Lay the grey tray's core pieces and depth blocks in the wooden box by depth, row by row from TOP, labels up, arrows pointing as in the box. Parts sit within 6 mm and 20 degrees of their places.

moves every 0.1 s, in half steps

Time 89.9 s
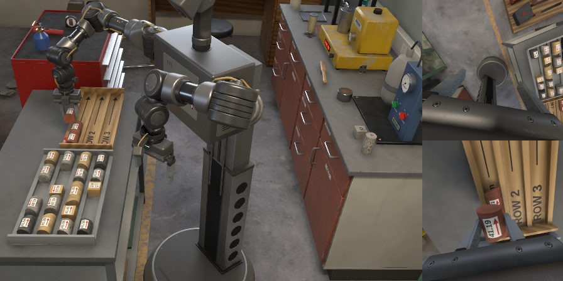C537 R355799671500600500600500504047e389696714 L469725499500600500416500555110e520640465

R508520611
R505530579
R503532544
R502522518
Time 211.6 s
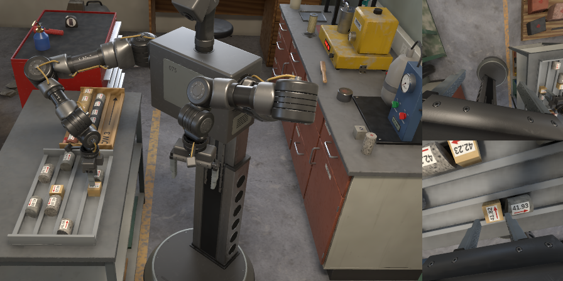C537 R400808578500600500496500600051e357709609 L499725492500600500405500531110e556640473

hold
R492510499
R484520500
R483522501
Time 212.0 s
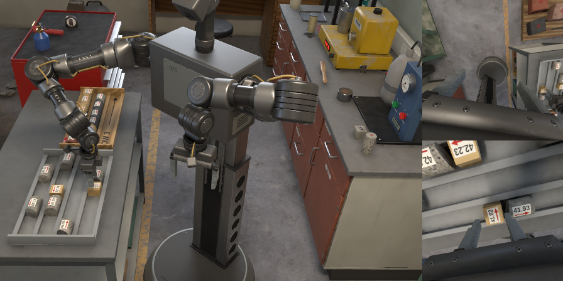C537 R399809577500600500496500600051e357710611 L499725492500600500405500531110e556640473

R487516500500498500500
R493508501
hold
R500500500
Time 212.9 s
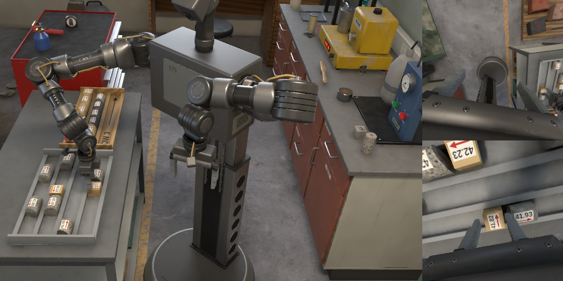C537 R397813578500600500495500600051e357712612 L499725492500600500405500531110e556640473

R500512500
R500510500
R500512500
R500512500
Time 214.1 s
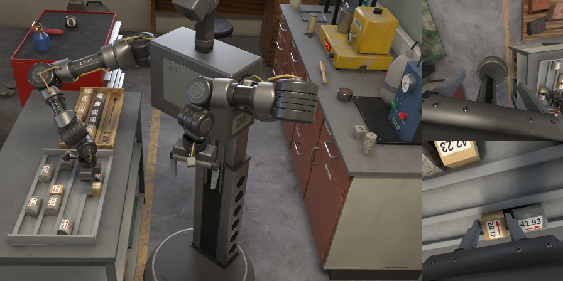C537 R397820578500600500495500600051e358717612 L499725492500600500405500531110e556640473

hold
R500498500500500500478
hold
R500500500
hold
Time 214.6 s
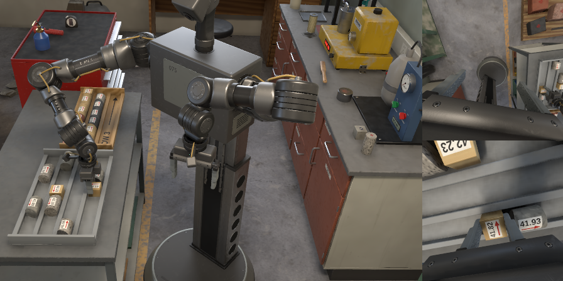C537 R397820578500600500495500600045e358717612 L499725492500600500405500531110e556640473

hold
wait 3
R500480500
R500458500
R500436500e490454498
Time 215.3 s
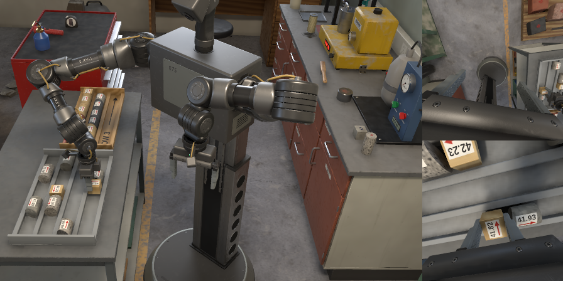C537 R397816578500600500495500600045e357714612 L499725492500600500405500531110e556640473

R500426500e489444496
R500432500
R500448500
R500472500
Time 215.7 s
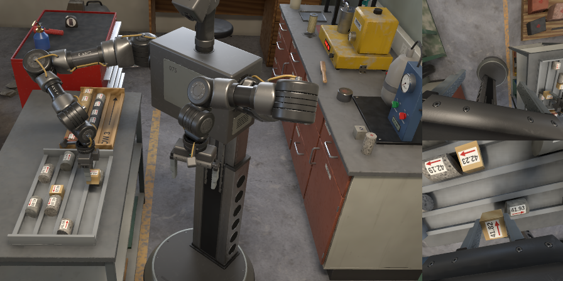C537 R397802578500600500495500600045e356705612 L499725492500600500405500531110e556640473

R500490500
hold
hold
hold
B500500495
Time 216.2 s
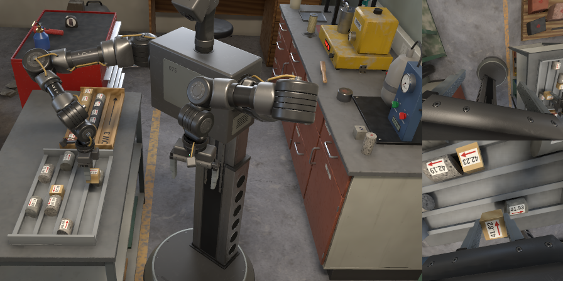C537 R397801578500600500495500600045e356704612 L499725492500600500405500531110e556640473

B500500483
B500500469
R498500504 B500500467
B500500478
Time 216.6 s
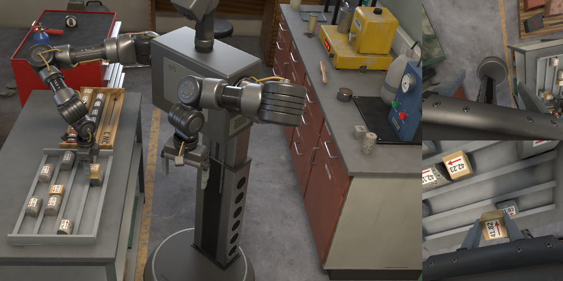C537 R395801586500600500502500600045e356704623 L491725493500600500407500538110e546641470

R500500500
hold
hold
hold
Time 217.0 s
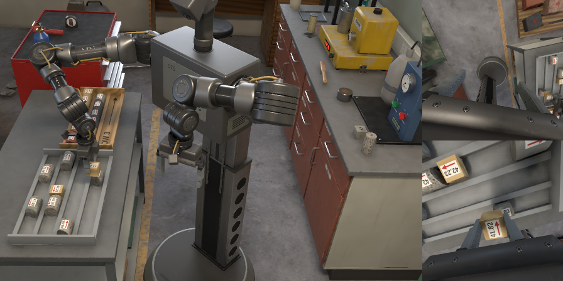C537 R395801588500600500504500600045e357704625 L489725494500600500408500539110e544640469

hold
hold
hold
hold
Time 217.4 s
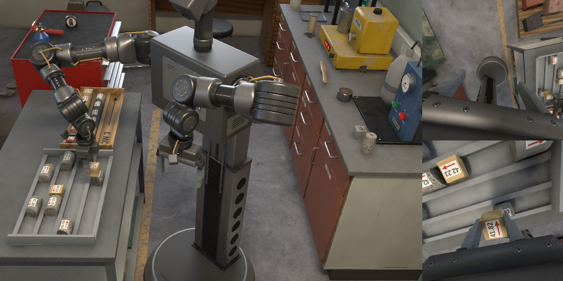C537 R395802588500600500503500600045e357704625 L489725494500600500408500539110e545640469

hold
R497492520500506500500
R493486547500512500500
R487486581500520500500
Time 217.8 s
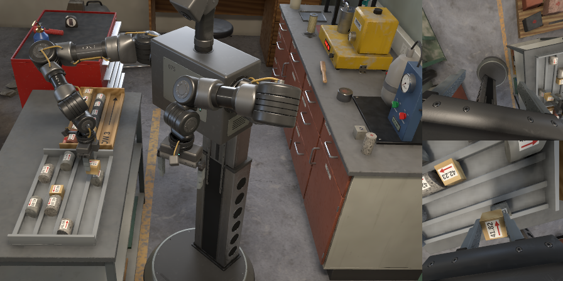C537 R394800591500600500507500600045e356703630 L489725493500600500408500539110e545641469

R484490609500526500500
R481494626500530500500
R480498630500532500500
R481500631500534500500
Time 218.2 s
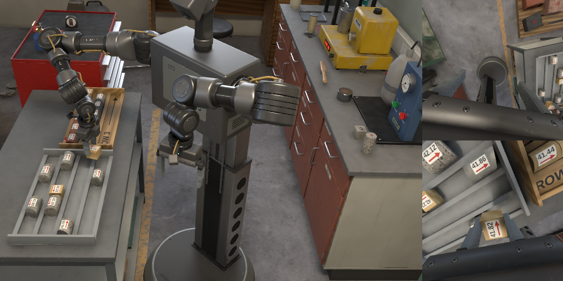C537 R390799615500600500527500596045e358702659 L489725494500600500408500539110e545641469

R483500633501534499500
R481500634501534499500
R480500633501534501500
R481500634501534501500
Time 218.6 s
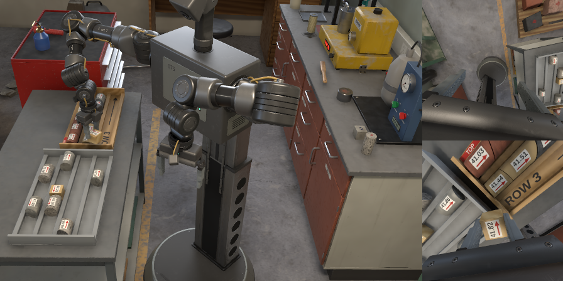C537 R387799639501600500547500588045e373698693 L489725493500600500408500539110e545641469

R484498631500534500500e618476631
R481498631500534500500e625482618
R483500630500534500500
R483502630501532501500
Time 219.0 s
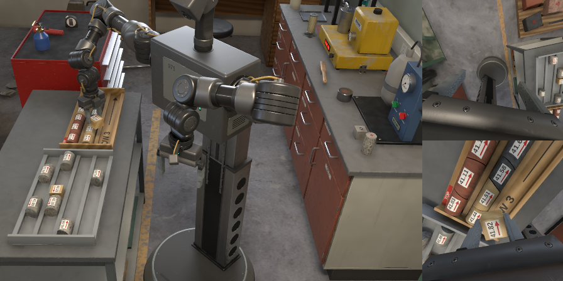C537 R382799669501600500569500572045e398694717 L489725494500600500408500539110e545640469

R483500630501532501500
R481498631501534501500e588484543
R484498634500534500500e579488534
R484500631500534500500e559494523
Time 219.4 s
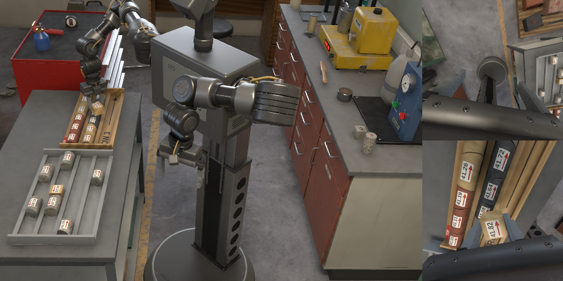C537 R379799696500600500584500555045e416691726 L489725493500600500408500539110e545640469

R484500634501534501500e542492514
R483500633501534501500e528496509
R484500631501532501500e520502506
R484500631500534500500e503510500
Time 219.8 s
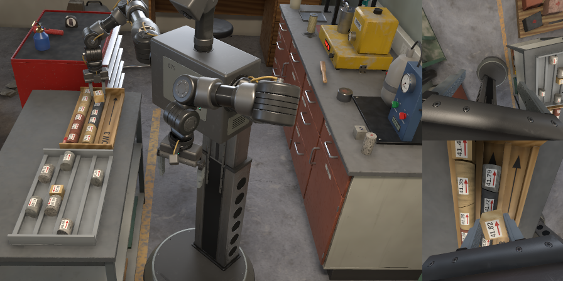C537 R376799723500600500594500533045e423690728 L489725494500600500408500539110e545641469

R485500633500534500500e489510497
R485504624501532501500e476516493
R487510617503530500500e462528490
R488514588503522500500e462532487
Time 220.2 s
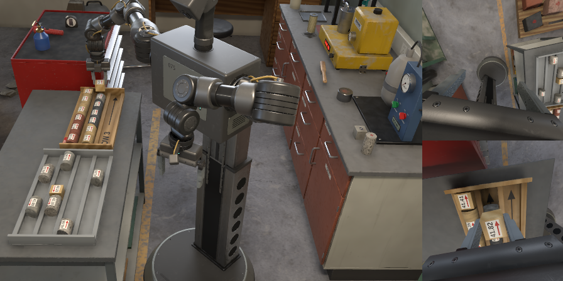C537 R373800749500600499599500511045e419693727 L489725494500600500408500539110e544640469

R490518558503514500500e468532487
R494512528
hold
R503498500500500500500
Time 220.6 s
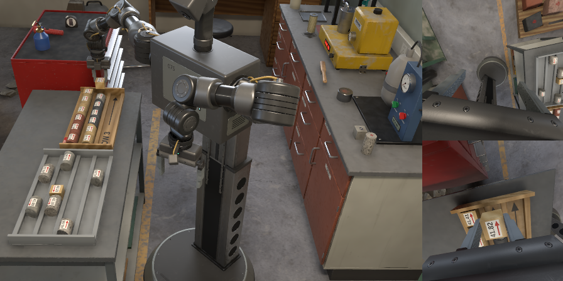C537 R372802757500600500600500504045e414698725 L489725494500600500408500539110e545640469

hold
hold
R497512500
R497522500
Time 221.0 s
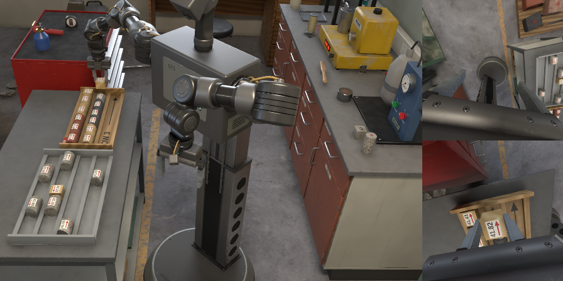C537 R372803757500600500600500504045e414698725 L489725493500600500408500539110e545640469

R497530500500502500500
R500530500
R500534500500500500500
R500534500e494542491
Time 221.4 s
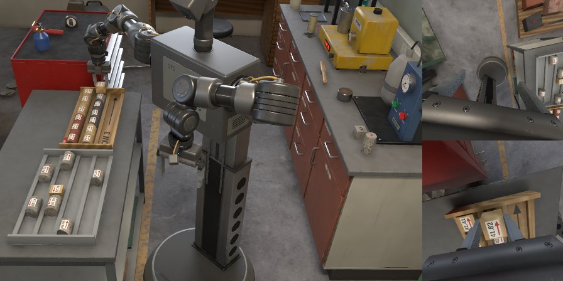C537 R372809757500600500600500504045e412704724 L489725494500600500408500539110e545640469

R499532501e496550490
R500530500e499550490
R500526500e496544487
R501524499e496542487
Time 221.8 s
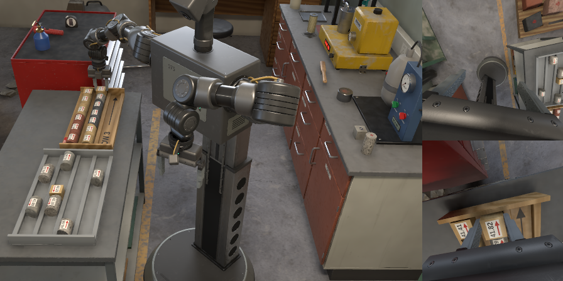C537 R371816757500600500600500504045e411714721 L489725494500600500408500539110e545641469

R501518499e493534487
R501516499e493530487
R501512499e493524490
R500510497
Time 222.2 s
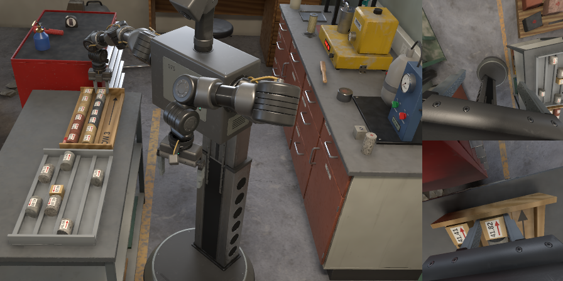C537 R372819757500600500600500504045e410720719 L489725493500600500408500539110e545641469

hold
hold
hold
R499502501
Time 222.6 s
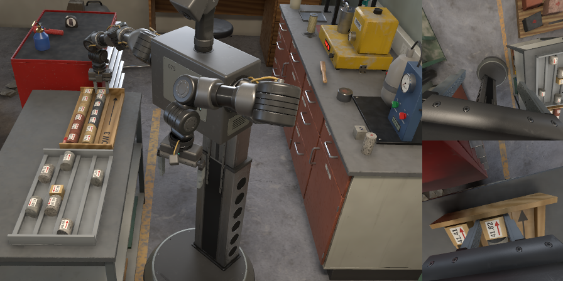C537 R372819757500600500600500504045e410721719 L489725493500600500408500539110e545641469

hold
hold
hold
R500502500500500500513
hold
